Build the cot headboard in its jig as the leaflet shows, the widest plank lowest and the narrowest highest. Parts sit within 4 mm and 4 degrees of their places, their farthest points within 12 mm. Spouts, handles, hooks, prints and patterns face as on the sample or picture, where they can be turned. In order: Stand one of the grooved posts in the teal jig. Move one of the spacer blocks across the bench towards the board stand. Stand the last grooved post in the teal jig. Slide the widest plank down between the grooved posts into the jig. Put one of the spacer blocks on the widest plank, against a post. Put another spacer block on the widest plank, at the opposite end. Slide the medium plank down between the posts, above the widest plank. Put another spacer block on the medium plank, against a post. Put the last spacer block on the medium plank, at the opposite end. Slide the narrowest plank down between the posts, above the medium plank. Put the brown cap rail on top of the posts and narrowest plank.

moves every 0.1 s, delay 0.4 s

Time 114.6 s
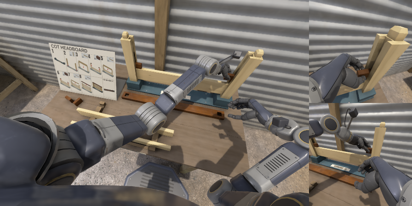C557 R584619317444577531523478595031t515524624i521570625m504570625r488570622l473572609e559632238 L594618367570570486478502402012t515468624i524441625m506440625r490457556l478458551e495602298

hold
Lt501486495i498508497m500506497
Lt499500500i500501500m500501500
Lt500502500i500499500m500499500
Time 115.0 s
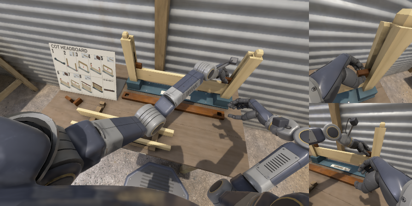C557 R584619317444577531523478595031t515524624i521570625m504570625r488570622l473572609e559632239 L594622367570570486478502402012t515468624i524441625m506440625r490457556l478458551e494603297

Lt500502500i500497500m500497500
Lt500503500i500496500m500496500
Lt500503500
Lt500501500i500496500m500498500r500501502l500501501
Li500498500m500499500r500500504l501502505
L494494501t500504501i500495500m500495500r500501504l500501503
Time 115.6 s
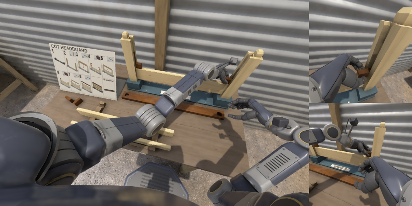C557 R584619317444577531523478595031t515524624i521570625m504570625r488570622l473572609e559632239 L594622367570570486478502402019t515471624i524437626m506437625r490457556l478458551e494603297

L488488502l501502503
L481481504t500503500r500503504l501502503
L475476505r500502504
L475475505m501499500r500501505l500500502
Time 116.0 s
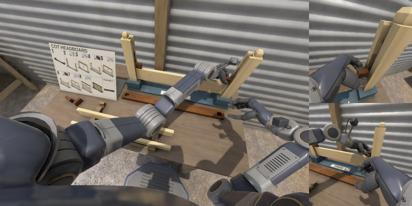C557 R584619317444577531523478595031t515524624i521570625m504570625r488570622l473572609e559632239 L594622367570570486478502402023t515472624i524434626m506435625r490457559l478460554e494603297

L480479504r500500502l500500501
L486486503r500500502l500500501
Ll500500501
hold
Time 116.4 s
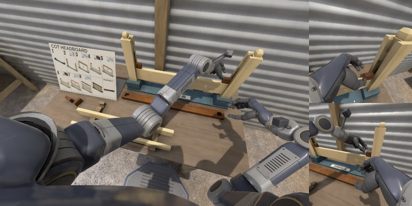C557 R584619317444577531523478595031t515524624i521570625m504570625r488570622l473572609e559632238 L585612369570570486478502402030t515476624i524430626m506430625r490460564l479462558e490605298

Ll500499501
hold
Lt500501501i499498500
Lt500509502i499489502m500494501r500500504l501501501
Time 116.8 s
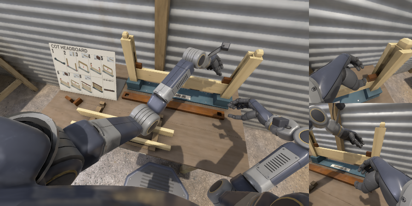C557 R584619317444577531523478595031t515524624i521570625m504570625r488570622l473572609e559632239 L581609370570570486478502402030t515476624i524430626m507430625r490460566l478461559e489605299

Lt500521502i499477502m499482502r499498525l502503513
Lt501530499i498471499m498473501r496473550l499491538
Lt501527497i498476496m498473499r496447549l493458546
Lm498481498r498438526l491438528
Lt500507498r501464505l495447504
Lr501483498
